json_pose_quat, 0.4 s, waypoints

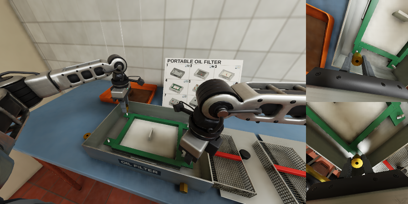R 312 -31 86, 0 -1 -100, 89 -45 1, 29. L 450 284 86, 0 0 -100, -97 -24 0, 28. Base. Head 19 36. Camera 123 29 402, 77 26 -58, 32 -95 0
{"right": {"position": [0.312, -0.031, 0.086], "rotation": [0.003, 0.851, 0.525, 0.000], "gripper": 0.029}, "left": {"position": [0.450, 0.284, 0.086], "rotation": [0.001, 0.787, -0.617, -0.002], "gripper": 0.028}, "base": [0.000, 0.000, 0.000], "head": [0.331, 0.620]}

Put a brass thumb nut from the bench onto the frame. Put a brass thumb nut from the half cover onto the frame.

{"right": {"position": [0.313, -0.032, 0.082], "gripper": 0.000}, "left": {"position": [0.451, 0.284, 0.082], "gripper": 0.000}}
